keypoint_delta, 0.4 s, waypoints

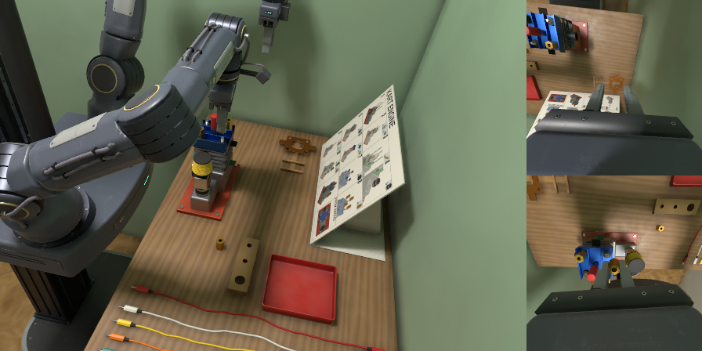R -41 560 778, 0 100 0, -7 0 -100, 17. L 61 465 1023, 0 100 0, 19 0 98, 36. Base. Camera 1623, 7 68 73, 99 -10 0

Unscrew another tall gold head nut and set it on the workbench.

R495497435514500475485500527 L500500500500500499500500499 B500500500
